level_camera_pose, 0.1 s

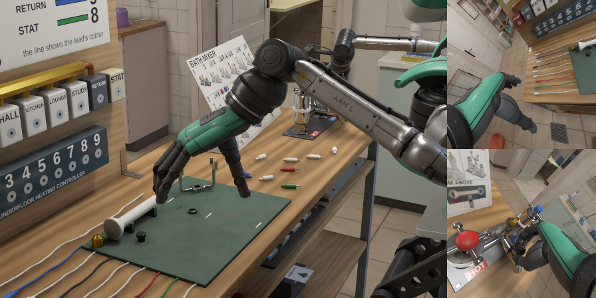R 337 545 1840, 0 100 -1, 2 1 100, 25, tips 14 27 124, 24 66 125, 6 66 124, -10 40 61, -21 39 55. L -30 375 796, -1 100 0, 100 1 -1, 96, tips 15 12 123, 21 -106 124, 4 -106 125, -13 -107 122, -28 -104 102. Base. Camera 648, 0 36 93, 100 0 0
R584636710500600499502501600025t500500500i500500500m500500500r500500500l500500500 L492594449499600500600501499096t500500500i500500500m500500500r500500500l500500500 B500500500

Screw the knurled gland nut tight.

R584636710500600500545500590010t504528490i498488496m500489496r500500498l500500499
